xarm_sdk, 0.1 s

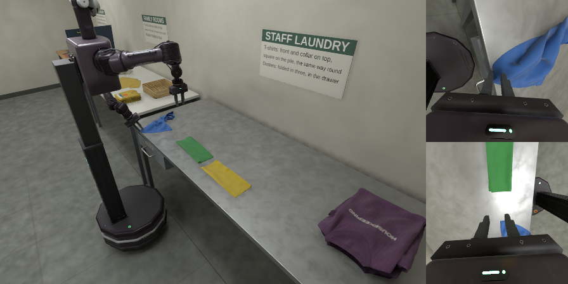R 451 -170 1066, 0 0 -100, -100 0 0, 34. L 245 117 823, 43 -12 -90, 87 -23 44, 17. Base. Camera -225 -1499 1693, 48 69 -54, 81 -59 -4
right.set_servo_cartesian([451.3, -170.4, 1066.2, 179.7, 0.0, -89.9])
right.set_gripper_position(259)
left.set_servo_cartesian([244.5, 116.6, 822.5, 153.6, 0.2, 74.9])
left.set_gripper_position(131)
base.move(0.0, 0.0, 0.0)

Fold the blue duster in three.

right.set_servo_cartesian([451.1, -170.5, 1066.2, 179.8, 0.1, -89.9])
left.set_servo_cartesian([245.0, 117.2, 820.6, 161.1, 0.3, 74.4])
base.move(0.0, -0.2, 0.0)
